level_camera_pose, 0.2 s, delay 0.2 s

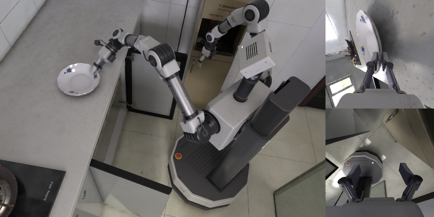R 384 1131 1160, 1 100 0, 75 0 66, 96. L -260 967 875, -59 56 -58, 41 83 39, 10. Camera 1832, 8 82 57, 100 -10 0
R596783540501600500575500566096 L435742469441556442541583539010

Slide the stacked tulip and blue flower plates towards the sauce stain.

L432742466441557443542582540000
